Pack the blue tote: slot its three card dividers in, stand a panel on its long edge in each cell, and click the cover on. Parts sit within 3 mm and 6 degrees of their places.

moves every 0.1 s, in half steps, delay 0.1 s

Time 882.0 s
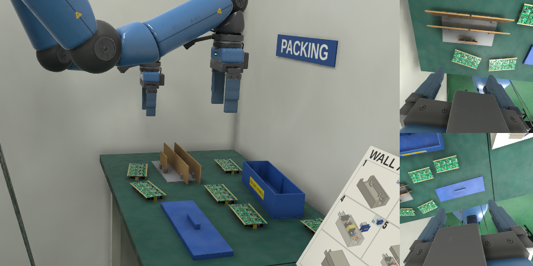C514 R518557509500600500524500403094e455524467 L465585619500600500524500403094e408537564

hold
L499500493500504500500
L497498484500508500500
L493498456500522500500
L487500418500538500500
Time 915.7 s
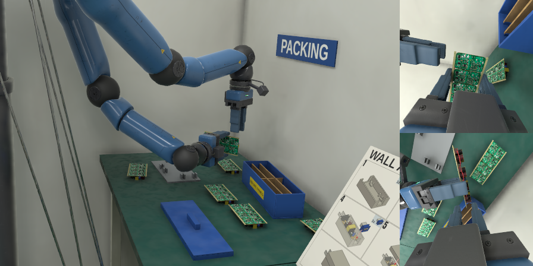C514 R537595614500600500553500585024e482541555 L529608621553500585500600500060e434566596

hold
hold
hold
hold
R499504498
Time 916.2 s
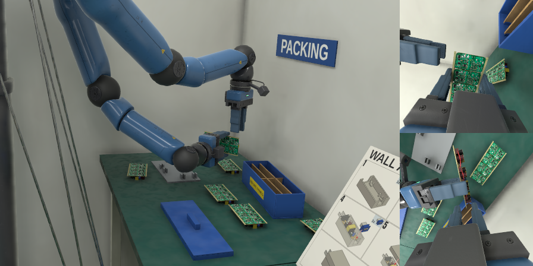C514 R537595614499600500553500585024e482541555 L529608621553500585500600500060e434566596

R499510498
R497520500502502499500
R497526500
R499522498
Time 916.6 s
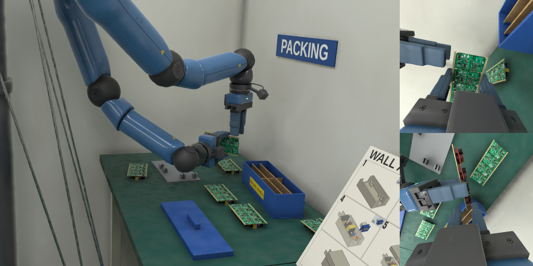C514 R536600613500600501554500584024e482542555 L529608621553500585500600500060e434566596

R500512500
hold
R500500500
R500500500500500500476
hold
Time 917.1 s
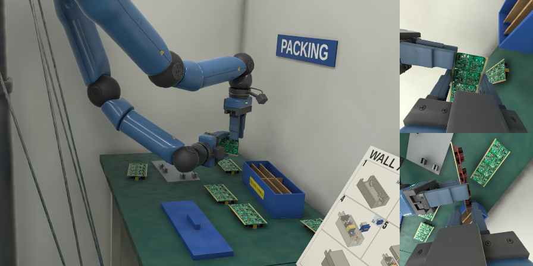C514 R536601613500600501554499584024e482542555 L529608621553500585500600500060e434566596

hold
hold
hold
hold
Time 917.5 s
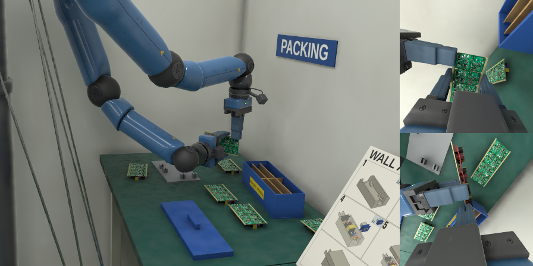C514 R536601613500600501553500585001e482542555 L529608622553500585500600500060e434566596

hold
hold
L500498500500500500518
hold
hold
L499500498
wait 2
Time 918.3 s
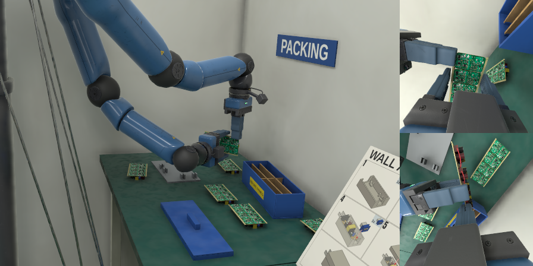C514 R536601613500600501554500584001e482542555 L529608621553500585500600500078e434566596

R505498496 L498498494
R513498491500504500500 L492498488
R534498475500512500500 L487498479498498501500
R560498450500522500500 L486494469497498505500
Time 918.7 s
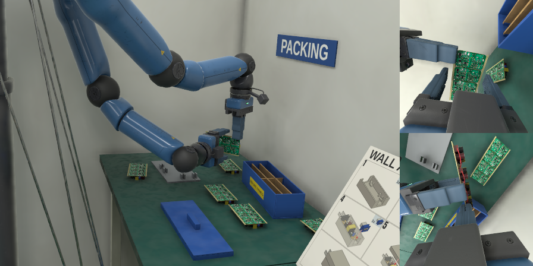C514 R539601612500600501556500583001e484541554 L527608620553500585500600500078e433566595

R578500429500530500500 L501492477490500519500
R584500413500534500500 L528492499478500538500
R578498404500536500500 L546498519467500556500
R569500400500538500500 L549508529457506567500
